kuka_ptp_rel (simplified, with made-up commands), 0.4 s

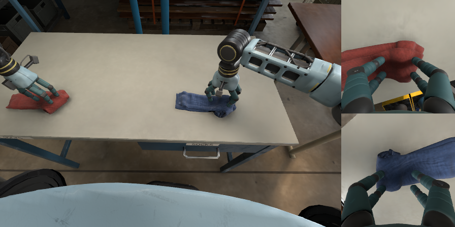R joints 78 33 -87 91 79 -95 -13, 486 -146 864, -5 -13 -99, 33 94 -14, 55, tips 18 -35 131, 19 36 131, -19 35 131, -19 -35 131. L joints 72 85 -82 78 -82 82 -107, 412 542 863, -2 -13 -99, -16 -98 13, 54, tips 18 35 131, 19 -35 131, -19 -35 131, -19 35 131. Torso joints 663. Base. Head 7 60. Camera 119 9 1346, 49 6 -87, 12 -99 0

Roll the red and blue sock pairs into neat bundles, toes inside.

R: PTP_REL {A1 -1.32, A2 -0.60, A3 -0.51, A4 -1.42, A5 -1.12, A6 1.30, A7 -0.57}
R: GRIP(54.2)
L: PTP_REL {A1 -1.57, A2 -1.15, A3 -0.55, A4 -1.58, A5 0.38, A6 -1.95, A7 -0.79}
